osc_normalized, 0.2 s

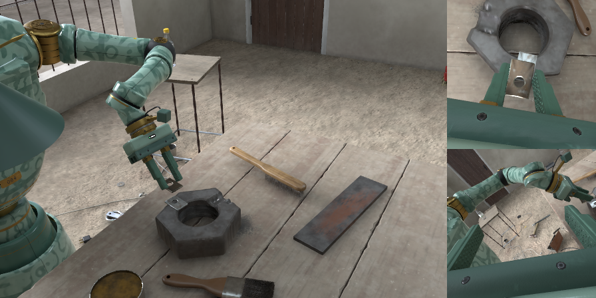R 408 -120 1100, 3 99 -15, 93 -9 -37, 110. L 586 147 880, 59 -12 -80, -20 -98 0, 32. Camera 1157 -442 1447, -49 70 -52, 83 55 -6

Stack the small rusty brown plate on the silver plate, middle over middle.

[0.000, 0.000, 0.000, 0.000, 0.000, 0.000, -1.00, -0.020, -0.035, -0.003, 0.002, -0.001, -0.010, 0.66]
